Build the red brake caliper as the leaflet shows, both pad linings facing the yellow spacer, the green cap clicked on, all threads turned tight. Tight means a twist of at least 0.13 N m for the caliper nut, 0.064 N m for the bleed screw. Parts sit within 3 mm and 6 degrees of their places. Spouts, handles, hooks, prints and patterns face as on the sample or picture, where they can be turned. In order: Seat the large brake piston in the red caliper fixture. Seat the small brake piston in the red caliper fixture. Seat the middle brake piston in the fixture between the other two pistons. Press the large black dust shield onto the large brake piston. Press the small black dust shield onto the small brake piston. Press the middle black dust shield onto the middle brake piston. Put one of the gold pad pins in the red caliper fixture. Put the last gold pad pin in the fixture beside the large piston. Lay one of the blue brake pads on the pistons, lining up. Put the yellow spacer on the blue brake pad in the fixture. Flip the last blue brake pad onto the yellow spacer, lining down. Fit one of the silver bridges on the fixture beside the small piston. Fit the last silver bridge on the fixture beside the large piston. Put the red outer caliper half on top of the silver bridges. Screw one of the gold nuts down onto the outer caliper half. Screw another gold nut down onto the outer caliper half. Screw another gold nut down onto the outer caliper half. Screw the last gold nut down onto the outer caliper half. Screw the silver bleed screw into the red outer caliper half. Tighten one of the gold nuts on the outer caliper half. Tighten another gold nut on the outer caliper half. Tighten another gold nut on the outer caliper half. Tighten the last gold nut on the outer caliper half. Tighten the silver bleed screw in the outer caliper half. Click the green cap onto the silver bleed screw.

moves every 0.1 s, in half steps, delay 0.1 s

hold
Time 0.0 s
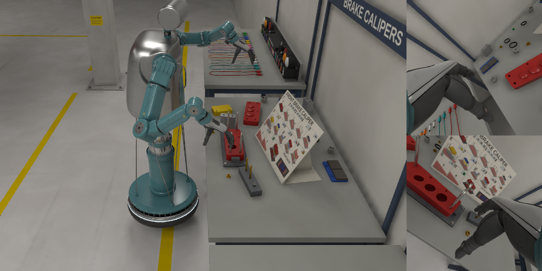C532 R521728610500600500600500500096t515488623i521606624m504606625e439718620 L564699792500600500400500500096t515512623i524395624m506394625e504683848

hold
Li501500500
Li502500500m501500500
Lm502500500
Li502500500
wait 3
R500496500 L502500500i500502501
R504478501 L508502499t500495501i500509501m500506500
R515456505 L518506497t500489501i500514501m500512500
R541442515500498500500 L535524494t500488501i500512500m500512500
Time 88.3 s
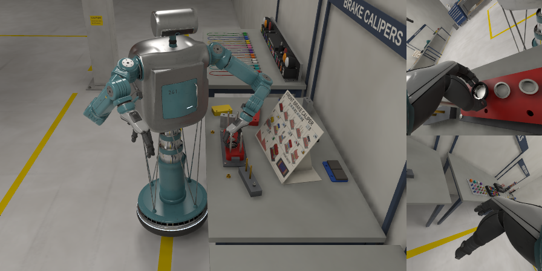C532 R448684538500600500565500424096t515488623i521606624m504606625e394681597 L541746640501600502586498551046t515484624i524424626m507424625e583701717

L500500500t501498500
Lt500499500i500501500
Lt500501500i500499500m500499500
L500498500t500502500i500498500m500498500
L500494500t500502500i500498500
L500490500499500502500
L500486500497500501500t500501500i500498500m500499500
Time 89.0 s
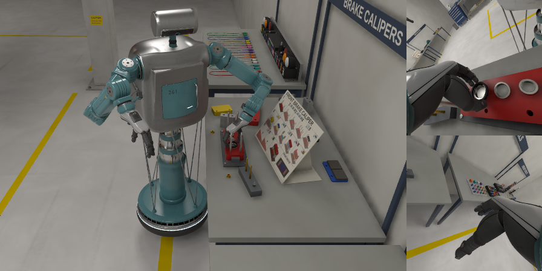C532 R448684538500600500565500424096t515488623i521606624m504606625e394681597 L541745640501600502586498551049t515486624i524422626m507422625e583701717

L502486501497500501500t500499500i500499500m500499500
L502492501497500501500t500499500
L500498500
L498500499
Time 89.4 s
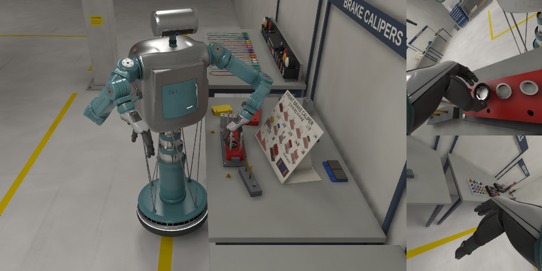C532 R448684538500600500565500424096t515488623i521606624m504606625e394681597 L542743640500600500586500551050t515486624i524421626m507421625e584700717

hold
hold
Lt500495500i500505500m500505500
L501500503
Lt500495500i500506500m500505500
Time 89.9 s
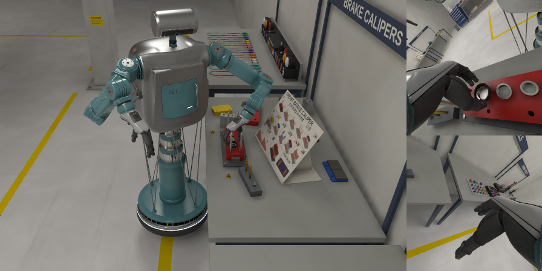C532 R448684538500600500565500424096t515488623i521606624m504606625e394681597 L541743640500600500586500551046t515484625i524423626m507423625e584700717

Lt500495500i500506500m500505500
Lt500496500
L500502500t500500499i500501500m499500500
L500508500t500495499i500503499m500502499
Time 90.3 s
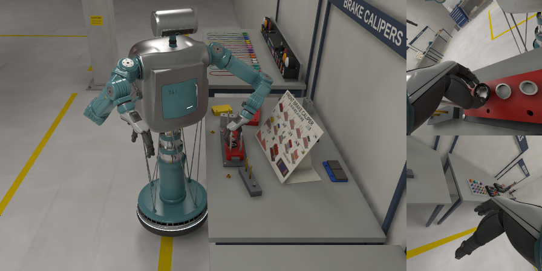C532 R448684538500600500565500424096t515488623i521606624m504606625e394681597 L542743640500600500586500551034t515479625i524430626m507429625e584700718

L500516500t500498500i500501500m500501500
L500520500t500497500i500502500m500502500
L504524501t500494499i499503499m500503499
L504532501t501488497i499505499m500506498
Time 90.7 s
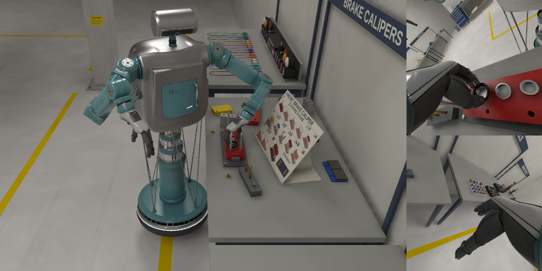C532 R448684538500600500565500424096t515488623i521606624m504606625e394681597 L541745640499600499586501551030t515477624i524432625m506430625e583701718

L506538502t501490498m500504499
L506538502t501489498m500503500
Lt501488498i499505500
Lt501489498
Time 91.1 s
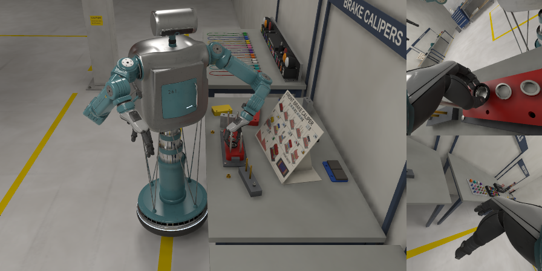C532 R448684538500600500565500424096t515488623i521606624m504606625e394681597 L541745640498600498586503551029t515478624i524433624m506435624e583701718

Lt500491498i499503501m500499500
Lt500493499i500502501m500498500
L507538505t500496500i500501502m500497501
L511542506t500496500i500500502m500497501
L510544508
Lt500497499
Li500499501m500498501
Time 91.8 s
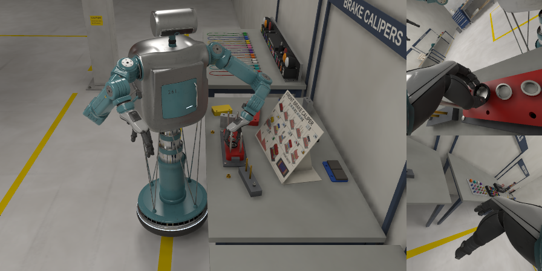C532 R448684538500600500565500424096t515488623i521606624m504606625e394681597 L541745640497600498586504551030t515478624i524434624m506432624e583701718

Lt500498500
hold
L510544508t500494499i499501501m500500501
L511544511t500492499i499502501m500501500
Lt500493499
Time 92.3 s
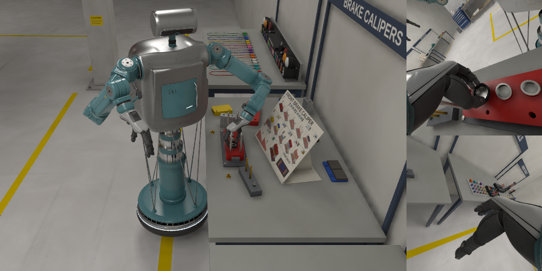C532 R448684538500600500565500424096t515488623i521606624m504606625e394681597 L541745640497600497586504551030t515478624i524433624m506432624e583701719

L511544511t500494499i500501501
Lt500496499m500499500
Lt500497500i500501501
Lt500498500
Lt500497500
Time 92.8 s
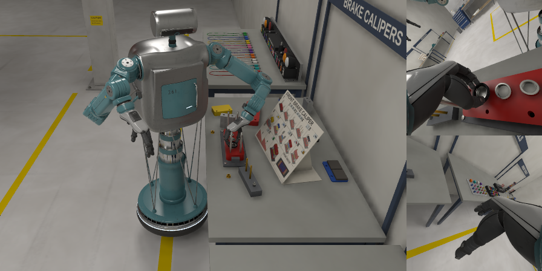C532 R448684538500600500565500424096t515488623i521606624m504606625e394681597 L541745640497600497586504551029t515476624i524432624m506432624e583701719

L509538510t500498500i500501501
L509524510t500501500i500498501m500497501e504496501
L509514510t500503500i500495501m500495501e504492501
L508504507t500505500i500495501m500494501e504492501
L503494503t500505501i500496501
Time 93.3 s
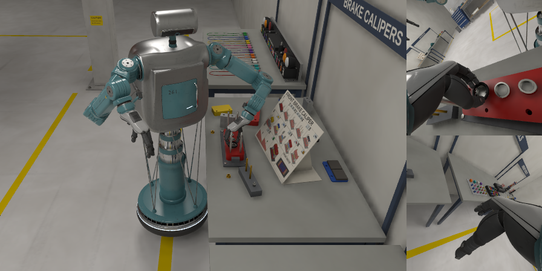C532 R448684538500600500565500424096t515488623i521606624m504606625e394681596 L542745641499600499586502551036t515478624i524427625m506428625e584700719

L494484498t500503500m500497500
L492480493m500499500
hold
Li500501500
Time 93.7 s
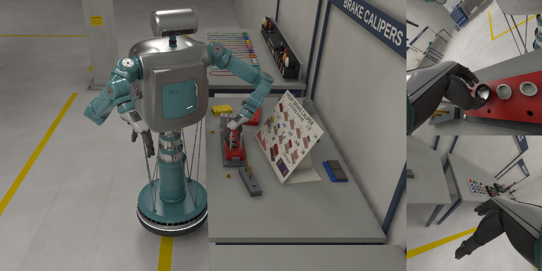C532 R448684538500600500565500424096t515488623i521606624m504606625e394681596 L541742640500600500586500551041t515481624i524425626m506425625e585699717

Lm500501500
hold
L500502500t500498500i500504500m500503500
L500510500i500502500m500501500
L500520500t501493499i500504499m500503499
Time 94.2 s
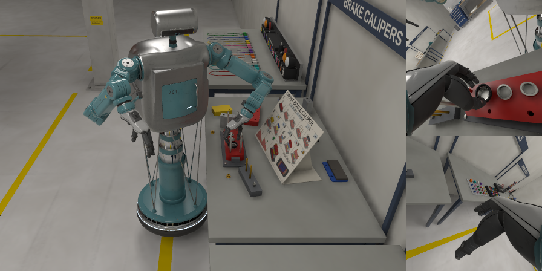C532 R448684538500600500565500424096t515488623i521606624m504606625e394681597 L542742640500600500586500551037t515480624i524428626m506427625e584699718

L500524500t500497500i500501500m500503500
L502522501t500497500i500503500m500502500
L502524501t500494499i500505499m500504499
L504532501t501489498i499506499m500506499
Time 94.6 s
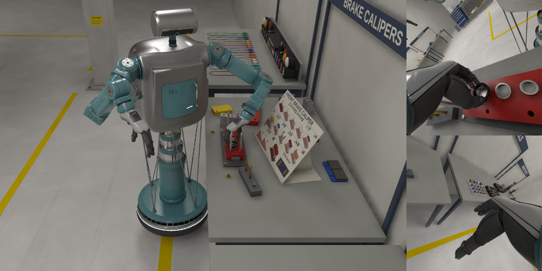C532 R448684538500600500565500424096t515488623i521606624m504606625e394681597 L541745640499600499586501551031t515476624i524431625m506430625e584700718

L506540502t501490498i499506499m500505499
L504530500t501494499i500503500m500502500
L506532502t500501500i500499501m500497501
Lt500503501i500497502m500495502
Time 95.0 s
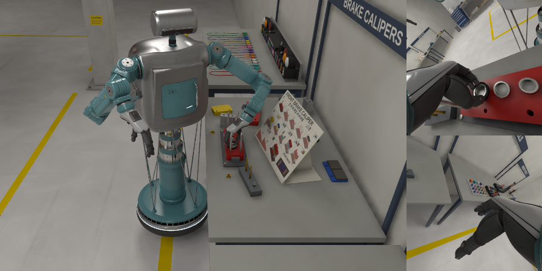C532 R448684538500600500565500424096t515488623i521606624m504606625e394681597 L541747640499600498586502551025t516475624i524435624m506435624e583701718

hold
Lt499501501i500495502
Li500498501m500497501
L507518503t499501500i500496501m500496501
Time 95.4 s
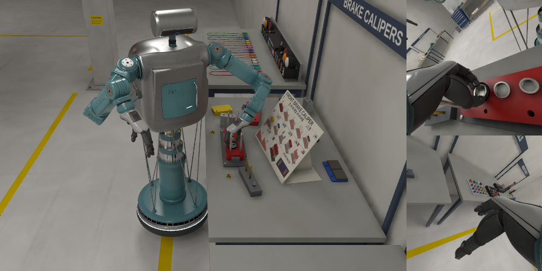C532 R448684538500600500565500424096t515488623i521606624m504606625e394681597 L541747640498600498586502551026t516476624i524436624m506433624e583701718

L507496503t500505500i500492502m500493502
L511462504t500509500i500487501m500489501
L518420505t500509500i500488501m500490501
L527396508i500492500m500493500
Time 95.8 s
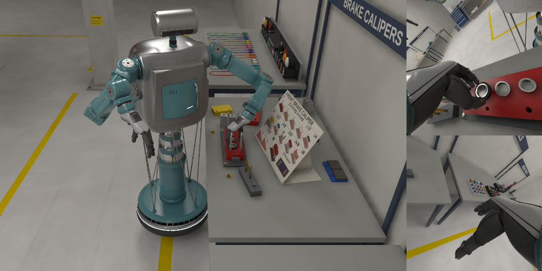C532 R448684538500600500565500424096t515488623i521606624m504606625e394681596 L544739640500600500586500551044t515483624i524424625m506423625e585698718

L534392511
L540394513
L542394514
L544396514
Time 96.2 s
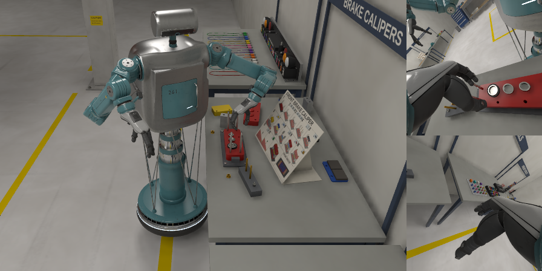C532 R448684538500600500565500424096t515488623i521606624m504606625e394681597 L551719643500600499586500551050t515486624i524420626m506420625e588691719

L544396513e514448497
L546396513
L544396513
L546398515500496500500
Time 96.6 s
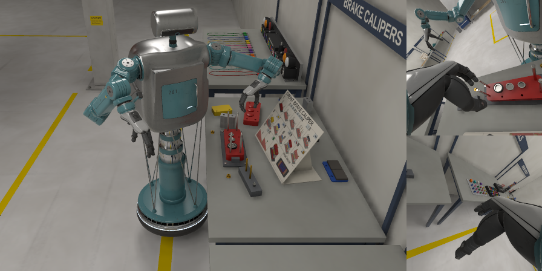C532 R448684538500600500565500424096t515488623i521606624m504606625e394681597 L560697646500600499586500551050t515486624i524420626m506420625e591680719

L550404515500488500500
L561416519502470501500
L577432523502448501500
L592450528500434500500
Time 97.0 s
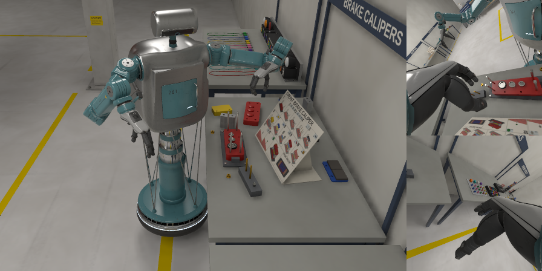C532 R448684538500600500565500424096t515488623i521606624m504606625e394681597 L574676650499600500574500568050t515486624i524420626m506420625e593670721

L603472533501428498500
L609488533501426498500
L609498533500426500500
L609500533500426500500
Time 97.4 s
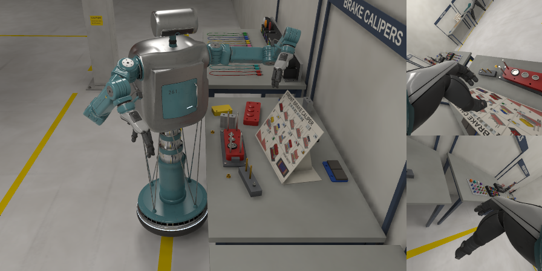C532 R448684538500600500565500424096t515488623i521606624m504606625e394681597 L596672657499600500529500596050t515486624i524420626m506420625e594666734

L611502534501426498500e495488547
L609510533501426498500e493486547
L606524532499426497500e493494542
L594542529499434497500e494504534
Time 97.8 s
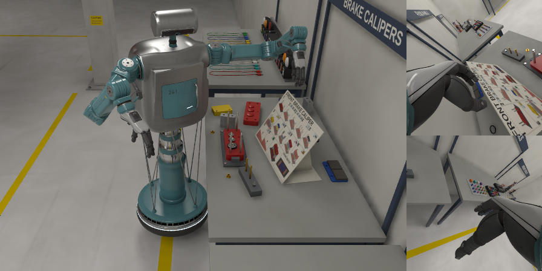C532 R448684538500600500565500424096t515488623i521606624m504606625e394681597 L619674664500600500475500597050t515486624i524420626m506420625e592664743

L581564524500448500500
L566582519500466500500
L554596516
L546604513
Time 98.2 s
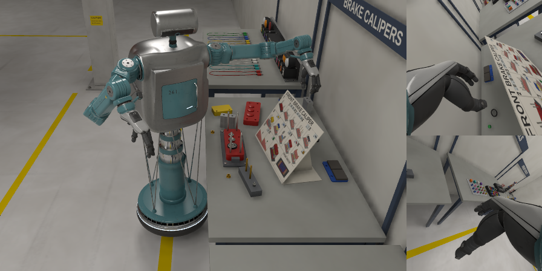C532 R448684538500600500565500424096t515488623i521606624m504606625e394681596 L633687668499600499451500587050t515486624i524420626m506420625e591666748

L543606512
L543606512
L542606514
L543606512
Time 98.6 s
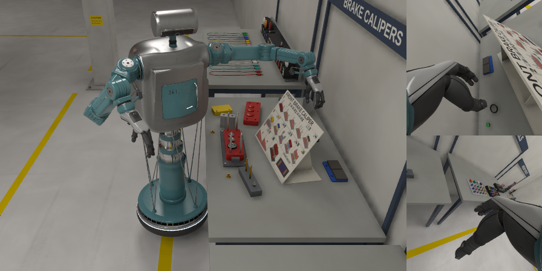C532 R448684538500600500565500424096t515488623i521606624m504606625e394681596 L643712671500600500451500587050t515486624i524420626m506420625e590670751

L544606513
L543606512
L538606512
L531594509
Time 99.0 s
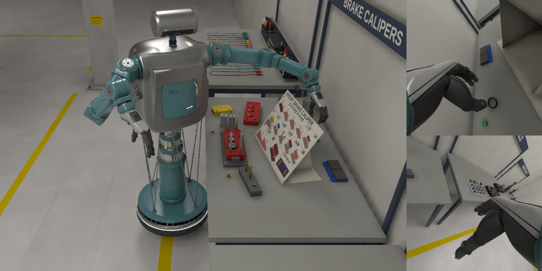C532 R448684538500600500565500424096t515488623i521606624m504606625e394681596 L652735674499600499451500587050t515486624i524420626m506420625e591678745

L519574505
L509548504
L504522501
hold
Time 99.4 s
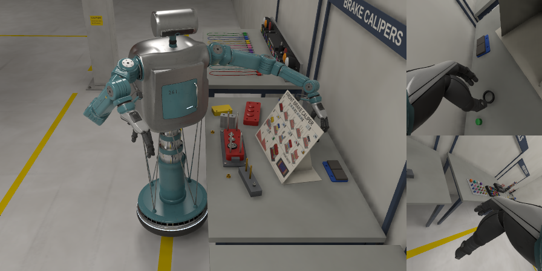C532 R448684538500600500565500424096t515488623i521606624m504606625e394681596 L655746675500600500451500587050t515486624i524420626m506420625e590683741

hold
hold
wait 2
L502520501
L503540499e497512484
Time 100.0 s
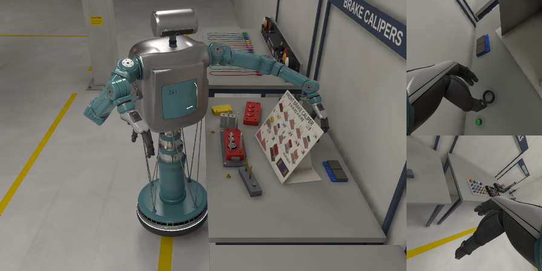C532 R448684538500600500565500424096t515488623i521606624m504606625e394681596 L655747675500600500451500587050t515486624i524420626m506420625e590684740

L503548499
L503542499
L500538500502498501500
L500530500
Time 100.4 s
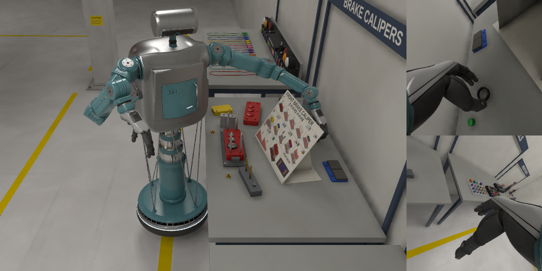C532 R448684538500600500565500424096t515488623i521606624m504606625e394681597 L655755675500600500451500587050t515486624i524420626m506420625e590687737

L500526500
L502524501
L500514500
L500506500
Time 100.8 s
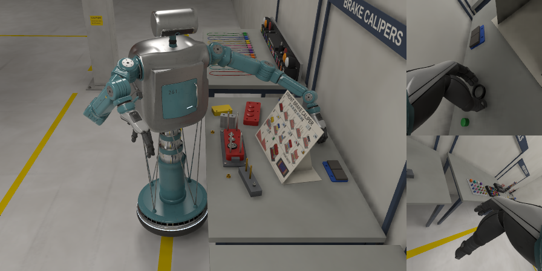C532 R448684538500600500565500424096t515488623i521606624m504606625e394681597 L655760675500600500450500587050t515486624i524421625m506421625e589690734

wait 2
L499502502t500496500i500503500m500502500
L499500502t500494500i500505500m500505500
hold
L500500500t500495500i500505500m500505500
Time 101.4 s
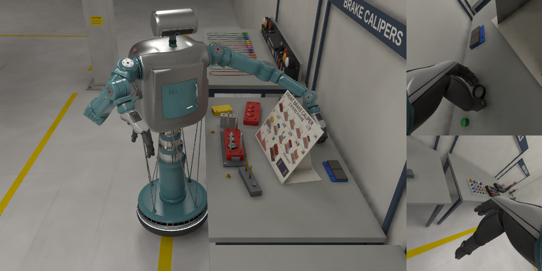C532 R448684538500600500565500424096t515488623i521606624m504606625e394681597 L655760675500600500450500587044t515482624i524423626m506423625e589690734

Lt500496500i500505500m500505500
Lt500496500i500505500m500505500
Lt500496500i500505500m500505500
Lt500496500i500506500m500505500
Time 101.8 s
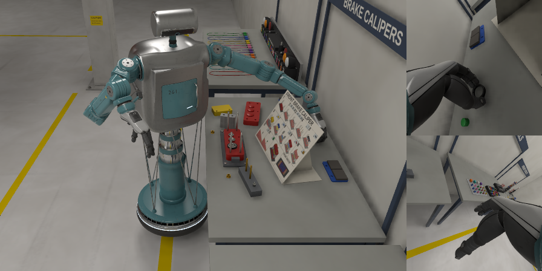C532 R448684538500600500565500424096t515488623i521606624m504606625e394681597 L655760675500600500450500587034t515478625i524429626m506429625e589690734

Lt500501500i500506500m500499500
Lt500497499i500501499m500501499
hold
Lt500494499i500501499m500502500
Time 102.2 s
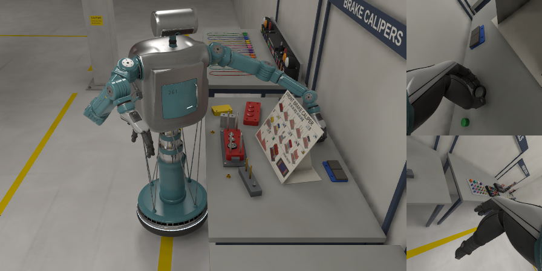C532 R448684538500600500565500424096t515488623i521606624m504606625e394681597 L655760675500600500450500587033t515479625i524431626m506430625e589690734

hold
hold
L500484500
L498466499
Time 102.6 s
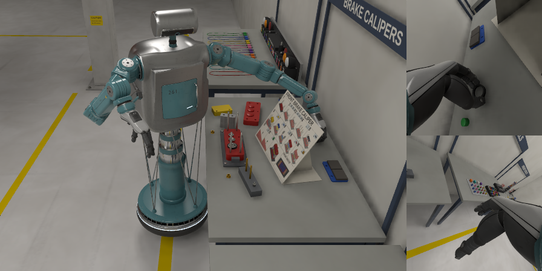C532 R448684538500600500565500424096t515488623i521606624m504606625e394681597 L655759675500600500450500587032t515478624i524431625m506430626e589689735

L491442496500502500500
L482424491500506500500
L473406486498510499500
L467396481500516500500
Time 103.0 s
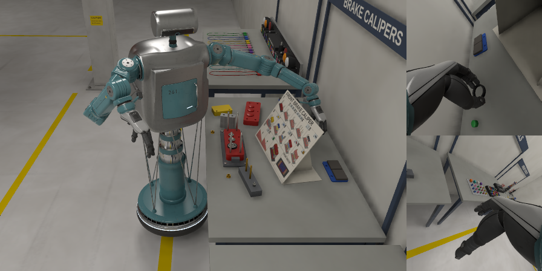C532 R448684538500600500565500424096t515488623i521606624m504606625e394681597 L652744673500600500453500588032t515478624i524431625m506430626e591682742

L463394479500526500500
L463394479500532500500
L463396479499536502500
L461394479499538502500
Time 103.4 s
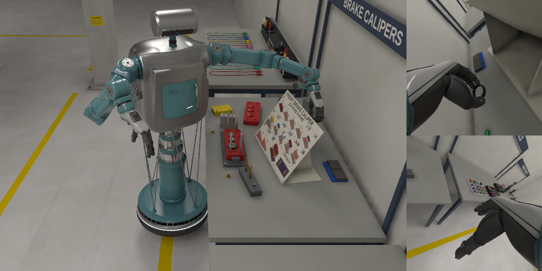C532 R448684538500600500565500424096t515488623i521606624m504606625e394681597 L644721669501600500473500596032t515478624i524431625m506430626e591675744

L461394479500540500500t501496500i499502500m500503499e509472478
L461394479500540500500
L461396479501540503500
L459398478501540503500
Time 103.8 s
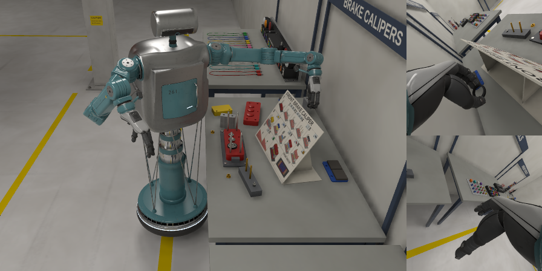C532 R448684538500600500565500424096t515488623i521606624m504606625e394681597 L636699664500600500502500600032t516478625i524431626m506431625e593670738

L451402477500540500500
L440408477500538500500
L423428477502538501500
L406452477502540501500
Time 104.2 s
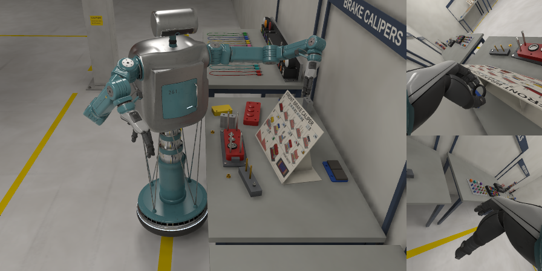C532 R448684538500600500565500424096t515488623i521606624m504606625e394681597 L623680659500600500530500595032t516478625i524431626m506431625e594665729

L394476481500540500500
L389492483499538502500
L387500489501538503500e500506506
L386502491501540503500
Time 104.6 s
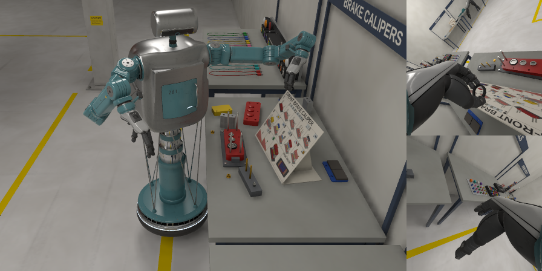C532 R448684538500600500565500424096t515488623i521606624m504606625e394681597 L603677656501600500553500585032t516478625i524431626m506431625e594666729

L386506495499540502500
L387512498499540502500
L392530504501540503500
L399550507501540503500
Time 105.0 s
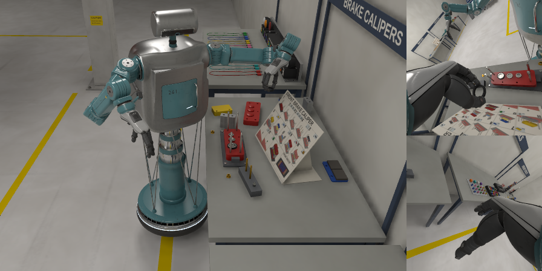C532 R448684538500600500565500424096t515488623i521606624m504606625e394681596 L580678655501600500575499566032t516478625i524431626m506431625e594668728

L416572513501538503500
L430588516499538502500
L442598517499540502500
L449602517501540503500e494534504
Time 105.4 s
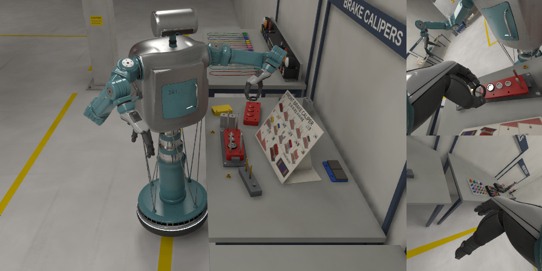C532 R448684538500600500565500424096t515488623i521606624m504606625e394681596 L562697659501600500592499538032t516478625i524431626m506431625e593676729

L449602517501540503500
L451602518499538502500
L451602518500532500500
L451600518500528500500
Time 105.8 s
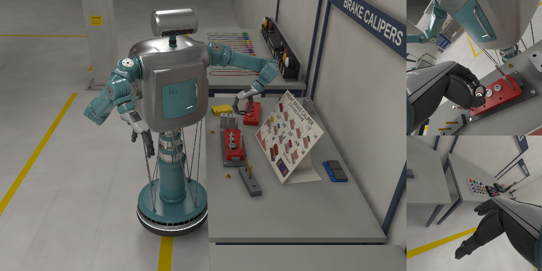C532 R448684538500600500565500424096t515488623i521606624m504606625e394681597 L551718662500600500599500512032t516478625i524431626m506431625e591684729

L453600516500520500500
L458596514500514500500
L470580510
L483560506
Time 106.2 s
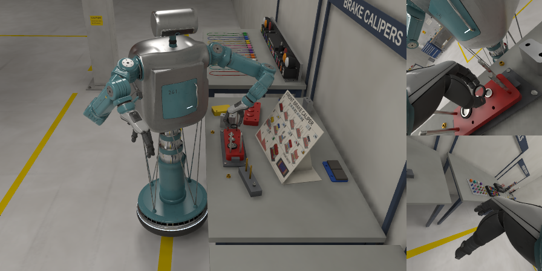C532 R448684538500600500565500424096t515488623i521606624m504606625e394681597 L543738665500600500600500501032t516478625i524431626m506431625e588693729

L492534503
hold
hold
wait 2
L498512499499502497500
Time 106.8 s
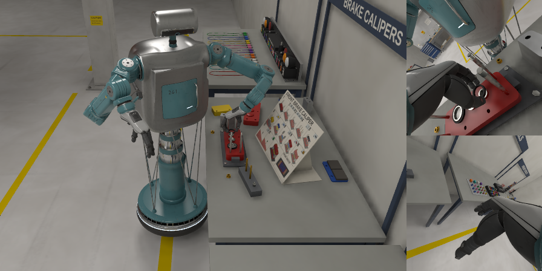C532 R448684538500600500565500424096t515488623i521606624m504606625e394681597 L541742666500600500600500501032t516478625i524431626m506431625e588694729

L498522499498502493500
L498522499
L498514499
L500508500t499496499
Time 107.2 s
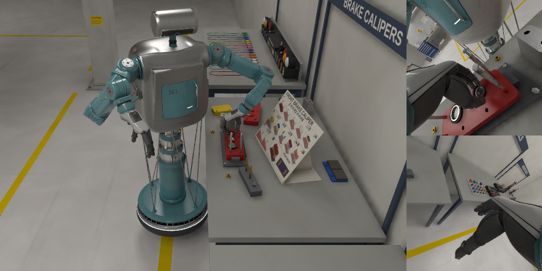C532 R448684538500600500565500424096t515488623i521606624m504606625e394681597 L541746665503600499600497500032t516478625i524431626m506431625e587696729

hold
hold
L500498500
L500496500
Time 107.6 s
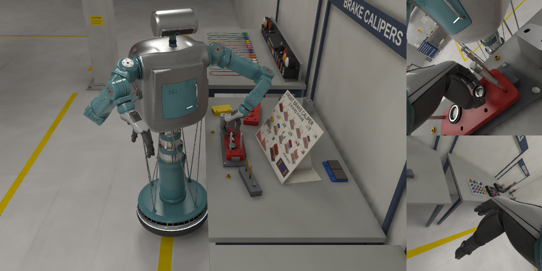C532 R448684538500600500565500424096t515488623i521606624m504606625e394681597 L541746665503600499600497500032t515478625i524431626m506431625e587696729

hold
L499498502
L499500502
L499502502
